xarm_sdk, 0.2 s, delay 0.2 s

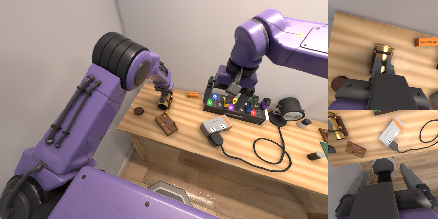R 444 -74 324, 0 0 -100, 0 -100 0, 94. L 646 185 88, 41 2 -91, 4 -100 0, 14. Camera 120 23 651, 57 19 -80, 31 -95 0
right.set_servo_cartesian([444.0, -74.4, 324.4, -180.0, 0.0, 0.1])
right.set_gripper_position(850)
left.set_servo_cartesian([645.5, 185.0, 88.1, -179.9, -24.1, 2.2])
left.set_gripper_position(125)

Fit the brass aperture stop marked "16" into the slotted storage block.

right.set_servo_cartesian([443.9, -74.4, 324.5, -180.0, 0.0, 0.1])
left.set_servo_cartesian([645.5, 184.9, 124.4, -179.9, -24.0, 2.2])
left.set_gripper_position(1)
